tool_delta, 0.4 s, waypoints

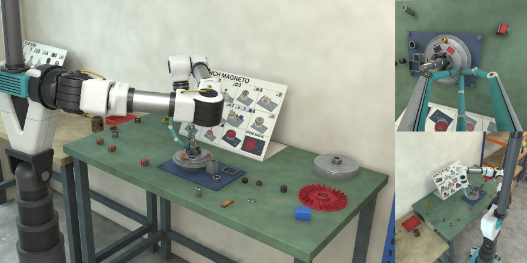R -34 723 1633, 10 98 -20, -41 22 88, 7, tips 0 -11 199, 8 5 199, -8 5 199. Base. Camera 791, 0 38 92, 100 -1 0

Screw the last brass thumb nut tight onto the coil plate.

R500498498501501466501t500499500i501500500m499500500 B500500500
